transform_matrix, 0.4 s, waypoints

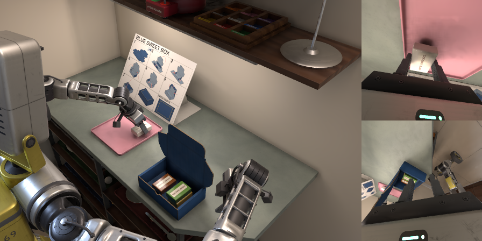R 440 -333 160, -2 42 -91, -70 -65 -29, 40. L 569 218 34, 35 -6 -94, 4 100 -5, 50. Base. Camera -79 -704 983, 54 56 -63, 72 -69 0
right matrix: 0.717 -0.696 -0.018 0.440 -0.625 -0.655 0.425 -0.333 -0.308 -0.293 -0.905 0.160; gripper: 0.040
left matrix: -0.936 0.044 0.349 0.569 0.025 0.998 -0.061 0.218 -0.351 -0.048 -0.935 0.034; gripper: 0.050
base: 0.000 0.000 0.000

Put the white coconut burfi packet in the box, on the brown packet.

right matrix: 0.718 -0.696 -0.017 0.439 -0.625 -0.655 0.424 -0.333 -0.307 -0.294 -0.905 0.160
left matrix: -0.904 0.167 0.394 0.461 0.062 0.962 -0.266 0.096 -0.424 -0.216 -0.880 0.079; gripper: 0.046
